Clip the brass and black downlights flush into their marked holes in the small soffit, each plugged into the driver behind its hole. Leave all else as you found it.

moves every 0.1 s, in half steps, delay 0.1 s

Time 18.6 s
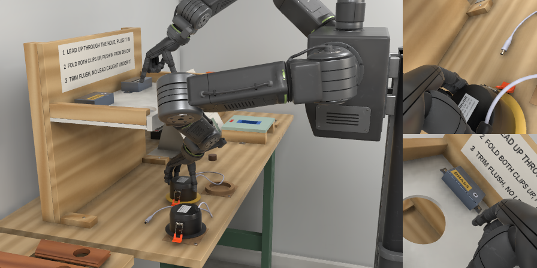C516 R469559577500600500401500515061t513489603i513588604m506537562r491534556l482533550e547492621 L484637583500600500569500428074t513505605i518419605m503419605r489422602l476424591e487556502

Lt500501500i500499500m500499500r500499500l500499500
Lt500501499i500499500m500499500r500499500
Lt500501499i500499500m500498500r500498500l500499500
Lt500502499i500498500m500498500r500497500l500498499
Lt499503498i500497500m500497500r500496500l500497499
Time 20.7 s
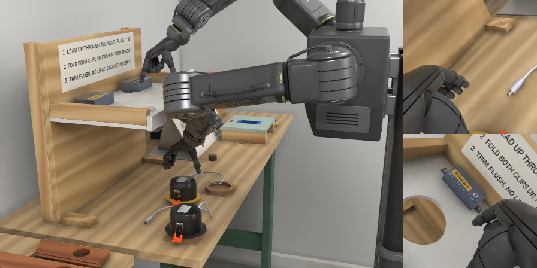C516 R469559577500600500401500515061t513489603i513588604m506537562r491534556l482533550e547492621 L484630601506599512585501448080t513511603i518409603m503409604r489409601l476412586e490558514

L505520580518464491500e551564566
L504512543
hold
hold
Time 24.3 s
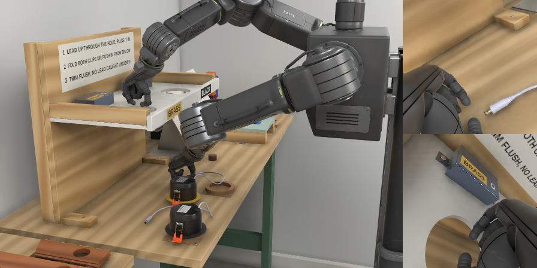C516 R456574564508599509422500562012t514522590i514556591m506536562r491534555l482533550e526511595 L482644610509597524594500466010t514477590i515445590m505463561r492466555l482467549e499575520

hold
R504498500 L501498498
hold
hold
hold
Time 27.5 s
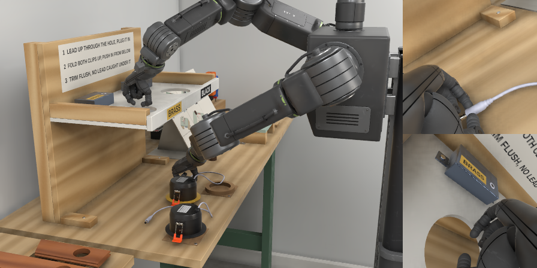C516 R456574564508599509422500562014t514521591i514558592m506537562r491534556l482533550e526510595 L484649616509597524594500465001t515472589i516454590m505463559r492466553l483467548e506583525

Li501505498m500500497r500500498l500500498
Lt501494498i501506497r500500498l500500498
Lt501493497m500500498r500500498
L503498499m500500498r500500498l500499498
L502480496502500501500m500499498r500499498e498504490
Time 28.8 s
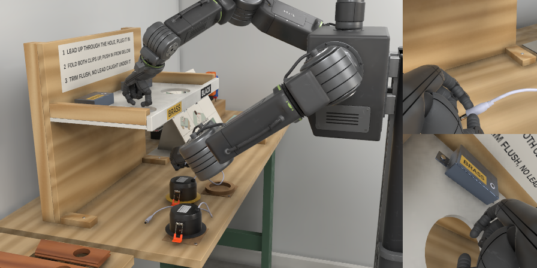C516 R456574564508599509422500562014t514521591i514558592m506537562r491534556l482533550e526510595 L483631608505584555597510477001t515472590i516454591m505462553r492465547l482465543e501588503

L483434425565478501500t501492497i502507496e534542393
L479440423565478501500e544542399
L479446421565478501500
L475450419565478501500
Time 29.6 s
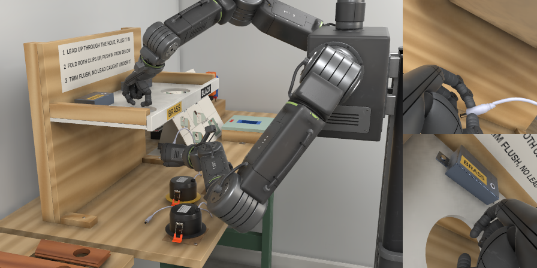C516 R456574563508599509422500562014t514521591i514558592m506537562r491534556l482533550e526510595 L474610584485527595598514511001t514471590i518454591m505462553r492464547l482465543e517603472

L461450425563478501500e650574532
L447442429558480501500e642566570
L437436435554480501500e622552603
L434432445547482500500e585534608
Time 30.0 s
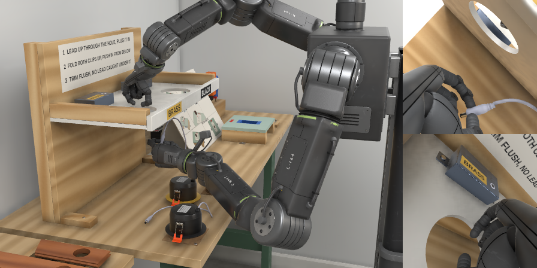C516 R456574563508599509422500562014t514521591i514558592m506537562r491534556l482533550e526510595 L467600572475493597596508526001t514471590i518454591m505462553r492464547l482465543e540615474

L440430455538484500500e545518594
L459428471528488499500t503492497i499508496e501504553
L477428483e476496515
L492448494t503493497i499507497e472494497
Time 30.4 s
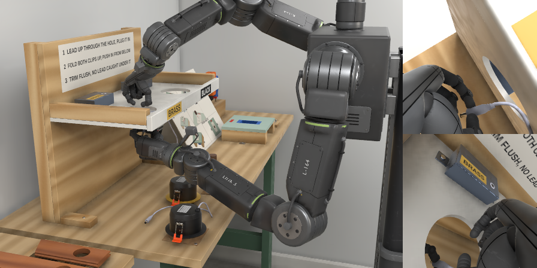C516 R456574564508599509422500562014t514521591i514558592m506537562r491534556l482533550e526510595 L457589564467472590594501535001t514471590i518454591m505462553r492464547l482465543e549619487

Lt502496498i500504498e481496497
Li501503498m500500501
L504496502r500500501l500500501
Lm500500502
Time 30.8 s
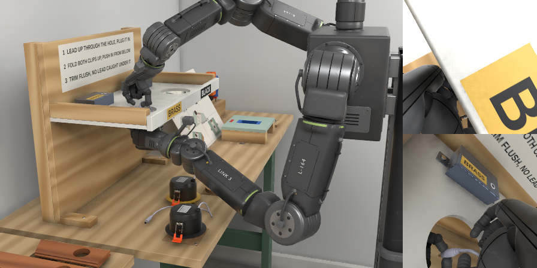C516 R456574563508599509422500562014t514521591i514558592m506537562r491534556l482533550e526510595 L455582563465469589593500536001t515472590i515454592m505462553r492464547l482465543e546618486

Lt501496499r500501502
hold
hold
L504498502
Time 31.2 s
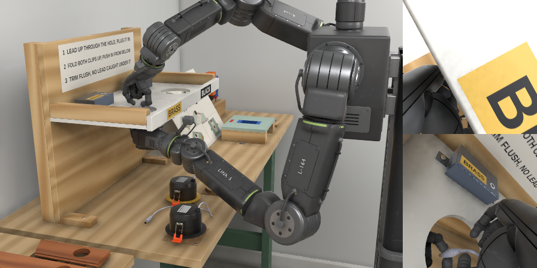C516 R456574564508599509422500562014t514521591i514558592m506537562r491534556l482533550e526510595 L456582563465469589593500536001t515472590i516453592m505462555r492465549l482465544e546618486

L505498503
hold
hold
hold
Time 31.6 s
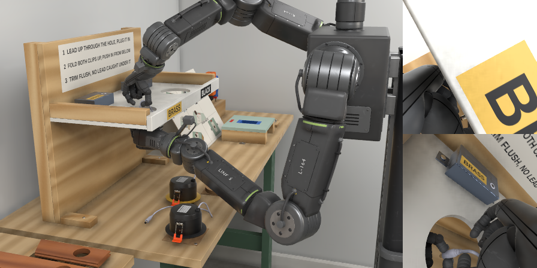C516 R456574564508599509422500562014t514521591i514558592m506537562r491534556l482533550e526510595 L456582563465469589593500536001t515472591i516453592m505462555r492465549l482465544e546618486

R506510497e494514503
R511520492e489526508
R511528492e486532509
R509526496e488530510
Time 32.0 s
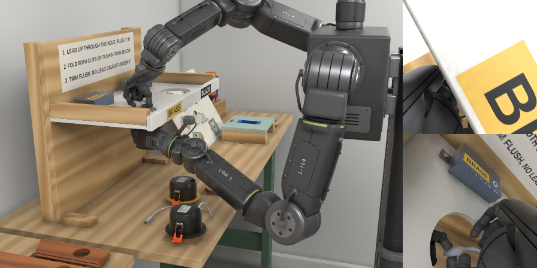C516 R457576563508599510422500562014t514521591i514558592m506537562r491534556l482533550e526512595 L456582563465469589593500536001t515472591i516453592m505462555r492465549l482465544e546618486

R504524500
R504522500
R504516500m499500500
hold
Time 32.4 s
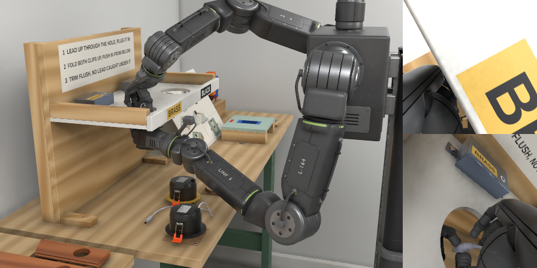C516 R457580563508599509422500563012t514522590i514558592m506537562r491534555l482533550e524516597 L456582563465469589593500536001t515472591i516453592m505462555r492465549l482465544e546618486

Rt500498500
hold
Rt500497501m500500501
hold
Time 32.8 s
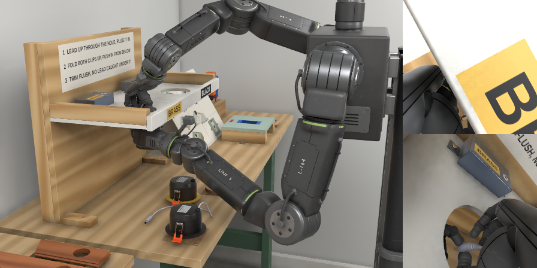C516 R457581563508599509422500563012t514523590i514558592m505537562r491534556l482533550e524516597 L456582563465469589593500536001t515472591i516453592m505462555r492465549l482465544e546618486

Rt500501501i500496500
Rt500503500i500495500
Rt500503500i500495500
R504500500t500503500i501495500
Ri501495500
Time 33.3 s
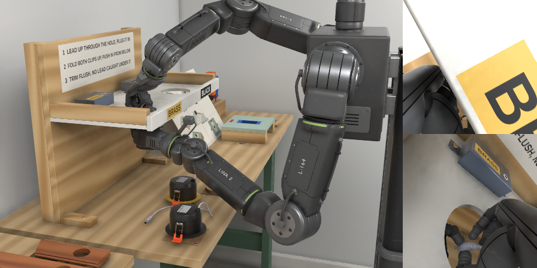C516 R458581562508599509422500562008t514525590i515554592m505537562r491534556l482533550e524516597 L456582563465469589593500536001t515472591i516453592m505462555r492465549l482465544e546618486

Rt500502500i501495500
Rt500502500i500495500
Rt500502500
Rt500500499i500497498
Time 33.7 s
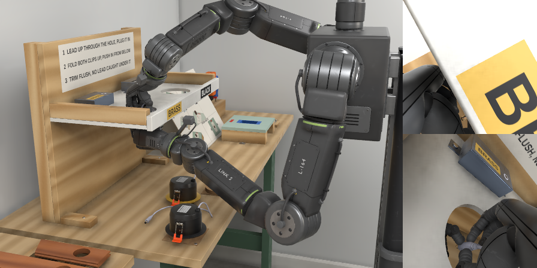C516 R458581562508599509422500562003t514527591i515549592m505537562r491534556l482533550e524516597 L456582563465469589593500536001t515472591i516454592m505462555r492465549l482465544e546618486

Rt500504498i501494497m500500498r500500498l501500498
Rt501507496i502491495m501500497
Rr500500497l501500498
Rm500500497l501500498 Lt500496498l501500501
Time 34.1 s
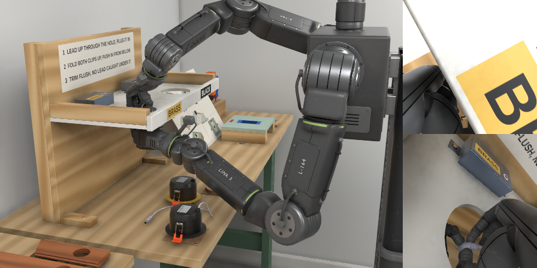C516 R458581562508599509422500562002t514528590i515548592m505537561r491534554l482533549e524516597 L456582563465469589593500536001t515472591i516454592m505462555r492465549l482465544e546618486

Rr500500498 Lt500495497i500505498r500500499l501500500
Rm500500497r500500498l500500498 Lt500494497m500500499r500499499
Rr500500498l500500498 Lt500493497i501506498r500499498l500500499
Lt500492497i501507497m500500498
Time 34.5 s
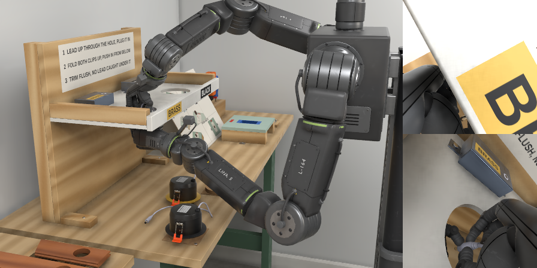C516 R458581562508599509422500562001t515529589i516548592m505537558r492534552l483533547e524516597 L456582563465469589593500536001t515472590i516454591m505462555r492465549l482465544e546618486

Rm500500497r500500498l500500498 Lt500492496
Li501506497
Lt500497499i500503499
Rm500500498r500501498l500501499 Lt500501500i500499500m500500501
hold
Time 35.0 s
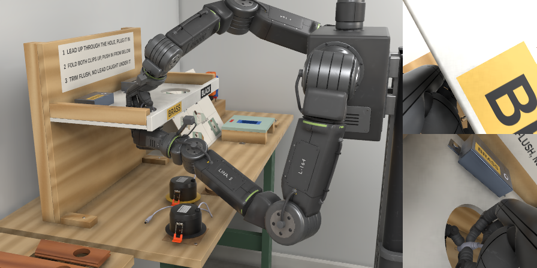C516 R458581562508599509422500562002t515528590i516548592m505537555r492534549l482533544e524516597 L456582563465469589593500536001t515472590i516454592m505462553r492464548l482465543e546618486

Lt500502500i500498500
Lt500502500i500497500
Lt500504500i500496500
Lt499510500i499489500m500501504r500500503l500500501
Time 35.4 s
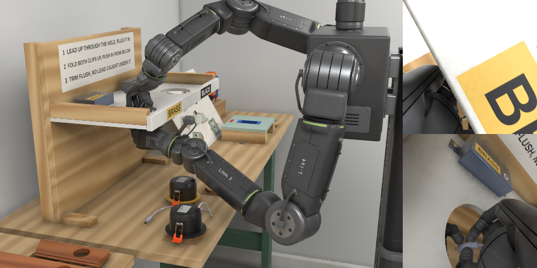C516 R458581562508599509422500562002t515528589i516547592m505537554r492534548l482534544e524516597 L456582563465469589593500536005t515475590i516452592m505462554r492464548l482465543e546618486

Lt498513501i498485500m500501506r500501503l500502505
Lt498513502i497482500m500501506
Lt498511504i498486502m500500504r500502503l500501502
Lt499506502m500500503r500501503l500500501
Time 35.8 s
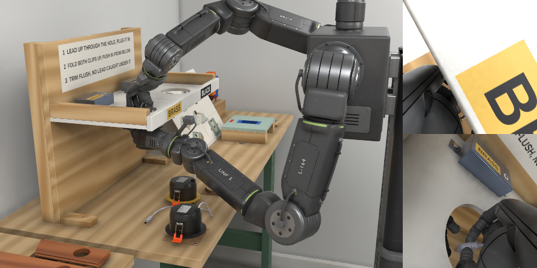C516 R458581562508599509422500562002t515528589i516547592m505537554r492534548l482534544e524516597 L456582563465469589593500536025t514488592i514436592m505464559r492465550l482467547e546618486

Lr500502503l501500501
Lr500500502
Lr500500502l500500501
L508506489l500500501
L515518472l500500501
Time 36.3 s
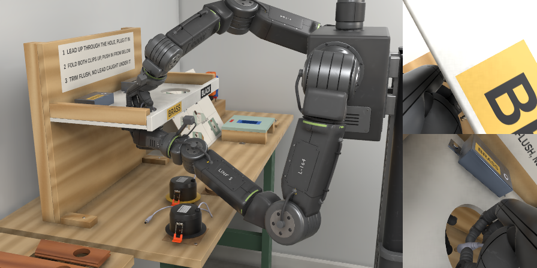C516 R458581562508599509422500562002t515528589i516547592m505537554r492534548l482534544e524516597 L456582563465469589593500536035t513494594i513428594m505464562r492467554l482467549e546618486

L521530464494502503500e538506479
L527540467486506504500e532502465
L532548483473512508500e512494443
L537556499458518512500e487484423
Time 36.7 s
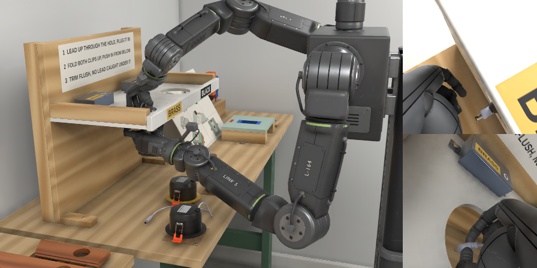C516 R458581562508599509422500562002t515528589i516547592m505537554r492534548l482534544e524516597 L458586559467471590594502535035t513494594i513428594m505464562r492466555l482467550e551619483

L539560512448524513500
L540562519442526515500
L539560521442526515500
L539556525441526517500
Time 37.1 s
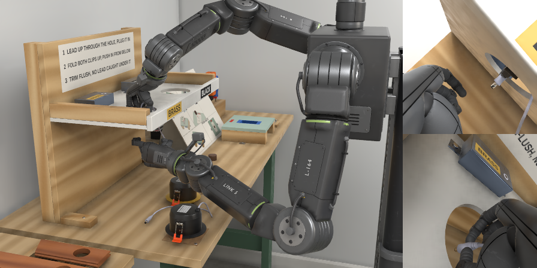C516 R458581562508599509422500562002t515528589i516547592m505537554r492534548l482534544e524516597 L464596560478494597596515522035t513494594i513428594m505464562r492466555l482467550e547615469

L536550526440526516500
L533544527440528516500
L529538527438528515500
L526532527438528515500
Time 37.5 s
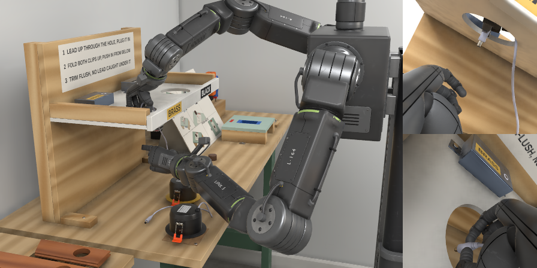C516 R458581562508599509422500562002t515528589i516547592m505537554r492534548l482534544e524516597 L471606564492524597596528501035t513494594i513428594m505464562r492466555l482467550e531605456

L524526528437526516500
L524522528437526516500
L524520531438526515500
L526520532438526515500e403404542
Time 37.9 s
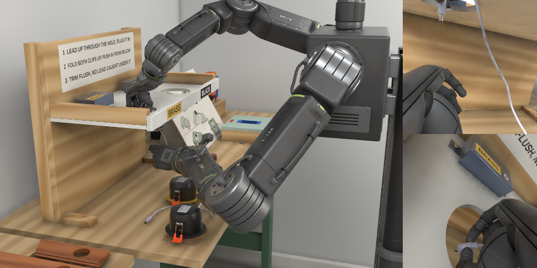C516 R457581562508599509422500562002t515528589i516547592m505537554r492534548l482534544e524516597 L475612569502554584592533477035t513494594i513428594m505464562r492466555l482467550e513590454

L525520534438528515500
L525520534437528516500
L524522535438528515500
L523522537438526515500
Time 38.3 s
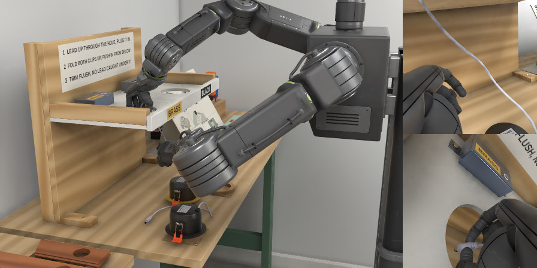C516 R458581562508599509422500562002t515528589i516547592m505537554r492534548l482534544e524516597 L479617573506579560584529454035t513494594i513428594m505464562r492466555l482467550e498576462

L521524538440526516500e445428600
L520526540440526516500
L518528539440526516500
L517528541440526516500
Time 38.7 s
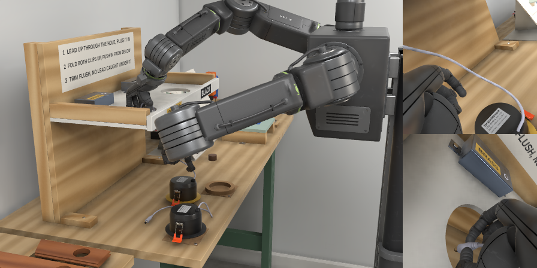C516 R458581562508599509422500562002t515528589i516547592m505537554r492534548l482534544e524516597 L482622578505595530573516434035t513494594i513428594m505464562r492466555l482467550e489565477

L514520533452522513500
L509510521
hold
hold
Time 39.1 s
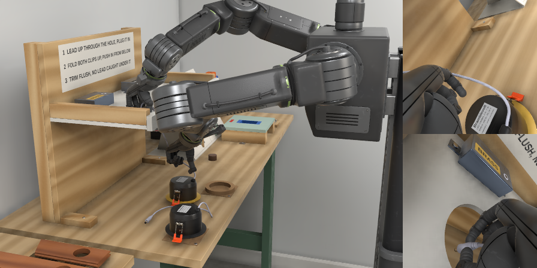C516 R458581563508599509422500562002t515528589i516547592m505537554r492534548l482534544e524516597 L484626583500600502564501423035t513494594i513428594m505464562r492466555l482467550e486558493

Li500500501
hold
Li500499500
Lt500505503i500493501m500498506r500500502
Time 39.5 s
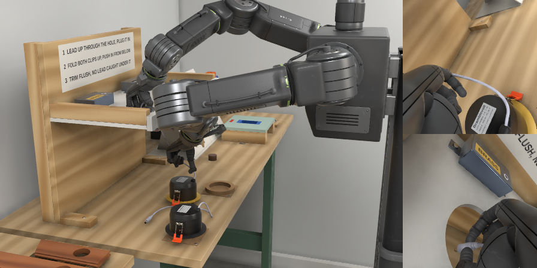C516 R458581562508599509422500562002t515528589i516547592m505537554r492534548l482534544e524516597 L484626583499600501563501422035t513494594i512428594m505464562r492466555l482467550e486558494

Lt500516507i501480502m498485525r499498515l500501509
Lt500526503i504471498m498454534r496474538l498491529
Lt500530493i505473495m498435522r495436534l494458536
Rm500501499r500501499l500501499 Lt500521490i504483494m500442502r498432516l489431513
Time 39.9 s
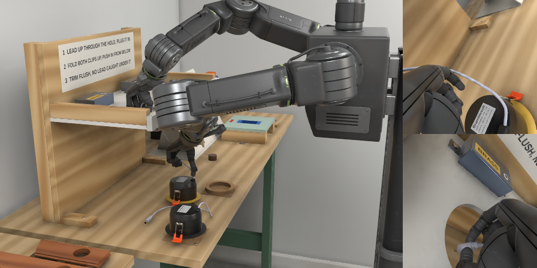C516 R458581562508599509422500562002t515528589i516547592m505537554r492534548l482534544e524516597 L484626583499600501563501423069t513509600i513408596m503448589r491463575l482468562e486558494

Lt500511492i502492496l493442493
Lr502483494l497468481
Lt500502497i501498498r501490495l502490489
L502508501498500499500t500497503i500503503m500504504r501500502l503505504
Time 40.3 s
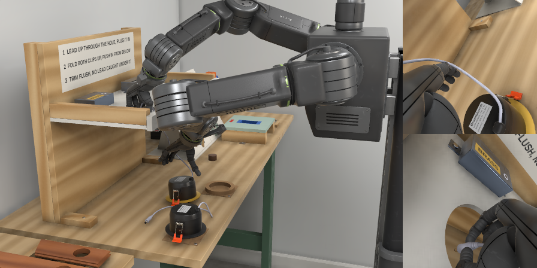C516 R458581562508599509422500562002t515528589i516547592m505538553r492535547l482535543e524516597 L484626583499600501563501422080t513530590i517391590m503391591r489396592l473400576e486558494

L499534502498498499500t500490508i500509508m500510508r500508507l503508508
L499558502498496499500t500489509i500511509m500512509r500512509l501505505e508530515
L499566502t500491506i500512508m500511507r500506504l500503503
L502560501t500494503m500505503r500505503
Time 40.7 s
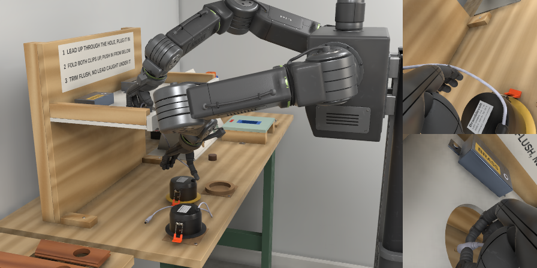C516 R458581562508599509422500562002t515528589i516547592m505538553r492535547l481535543e524516597 L483630583500600500564500423080t513523596i517398597m503399598r489400597l476405581e487560495

L503554499t500495502m500503502
L503546499t500501499i500503501r500507504l500505504
L503530499t500507496i500501500r500504502
Lt500501500r500499499l500499499
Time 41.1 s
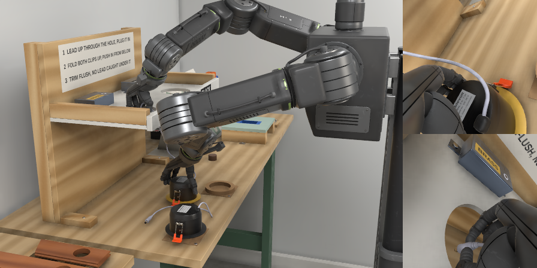C516 R458581562508599509422500562002t515528589i516547592m505538553r492535547l481535543e524516597 L483640583500600500565500424080t513516600i517406601m503405602r489406600l476408583e488566496

Lt500498501m500501500r500501500l500501500
Lt500492503i500502501m500502500r500503501l500502501
L502500501
Lt500495502i500503502m500502501r500503501
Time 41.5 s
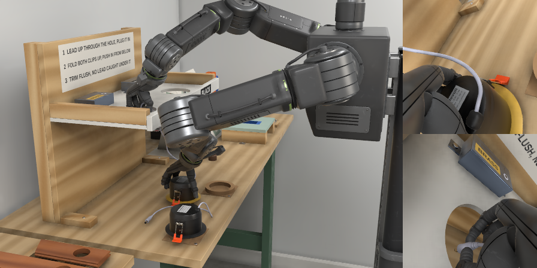C516 R458581562508599509422500562002t515528589i516547592m505538553r492535547l481535543e524516597 L483642583500600500565500424080t513517600i517407601m503406603r489408601l476411585e489567497

Li500503501m500502501l500501501
Lt500497501i500503501m500502501r500502500
Lt500497501i500503501m500503501r500502500l501502501
Lm500502501
hold
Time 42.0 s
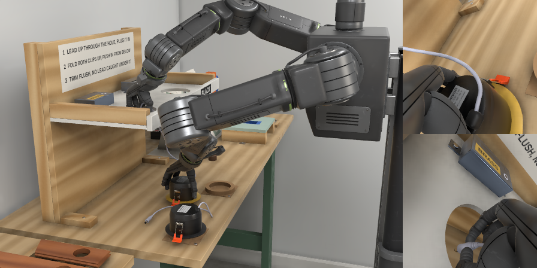C516 R458581562508599509422500562002t515528589i516547592m505538553r492535547l481535543e524516597 L483642583500600500565500424080t512511602i517410603m503410604r490413602l477414587e489567496

Li500503502m500501501r500501500
hold
hold
Li499507502
Lt501497501m500501500
Lt501496501
Lt500494501m500501500
hold
Lt500497501i500505502
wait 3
L503496499
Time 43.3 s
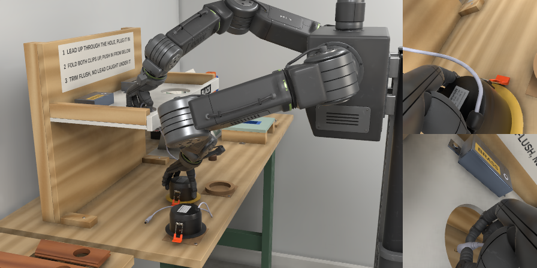C516 R458581562508599509422500562002t515528589i516547592m505538553r492535547l481535543e524516597 L483642583500600500565500424080t513509602i518409603m503412605r490414602l477415587e489567496

L503494499
hold
L502494501i499507502
Lt500495501i499507502m500501500
Lt500491502i499510503m500504501r500503500l500502501
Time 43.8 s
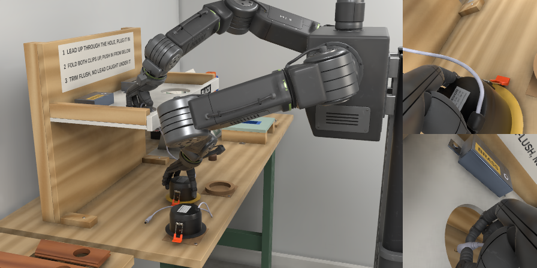C516 R458581562508599509422500562002t515528589i516547592m505538553r492535547l481535543e524516597 L483641583500600500565500424080t513509603i518410604m503412605r490414602l477415587e489567496

hold
Lt499489502i500509503m500503501
hold
Lt499487502i500512503m500502500
Lt500486503i499514504
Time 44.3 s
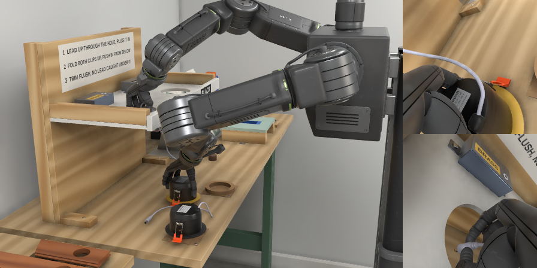C516 R458581562508599509422500562002t515528589i516547592m505538553r492535547l481535543e524516597 L483641583500600500565500424080t513508603i518410604m503416606r490417602l477416588e489566496

Lt500485503m500502500
Lt500483502i499513503
Lt500481503i499515504m500502500
L503496499t500480502i499515503m500503500
L502494501t500479502i499516503
L502492501
Lt500479502i499516504m500506501
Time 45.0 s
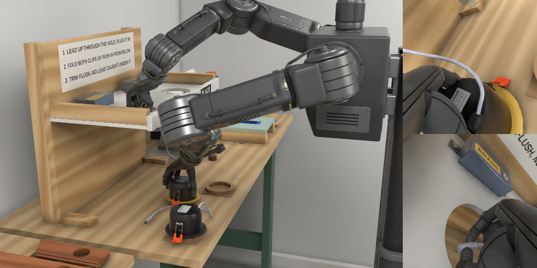C516 R458581562508599509422500562002t515528589i516547592m505538553r492535547l481535543e524516597 L483640583500600500565500424078t513505604i518413604m503417606r490417602l477416588e489566496

Lt500478501i499517504m500508500
Lt501477501i499520504
Lt501476501i498523504
Lt501475501
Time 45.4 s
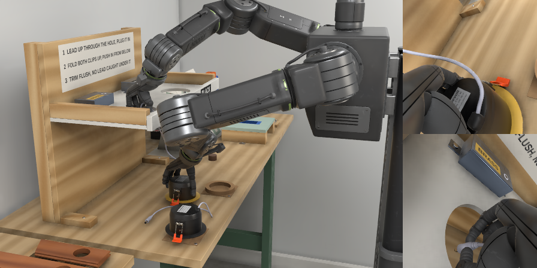C516 R458581562508599509422500562002t515528589i516547592m505538553r492535547l481535543e524516597 L483640583500600500565500424078t513505604i518411604m503417606r490417602l477416588e489566496

Lt501473501m501508500
hold
L505484498t500471500i499521504m501510500
L509460496505498498500
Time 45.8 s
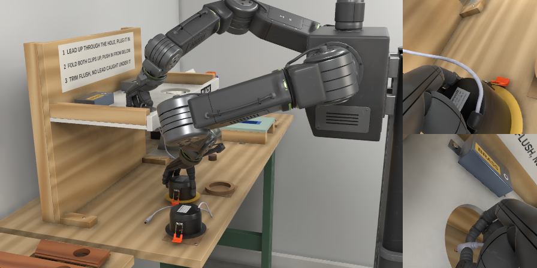C516 R458581562508599509422500562002t515528589i516547592m505538553r492535547l481535543e524516597 L483640583500600500565500424077t513504604i518413604m503417606r490417602l477416588e489566496

L508442493516492495500t501469500i499523504m501511500
L503436486527488492500t501468499i498526504e496488444
L497444480538482488500e503504427
L491452475546478486500e512520413
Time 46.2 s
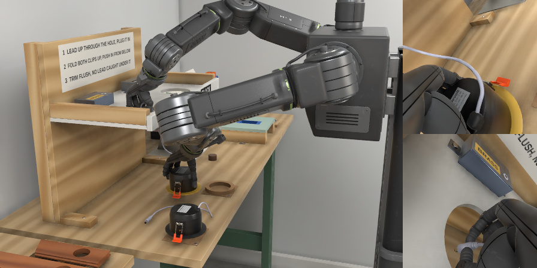C516 R458581562508599509422500562002t515528589i516547592m505538553r492535547l481535543e524516597 L484631582503600509568505427077t512504604i518412604m503417606r490417602l477416588e488564491

L487460473551476484500i498523504e523538410
L485464472554476483500e532546410
L485466474554476483500e539550414
L483466473554474483500e544554421
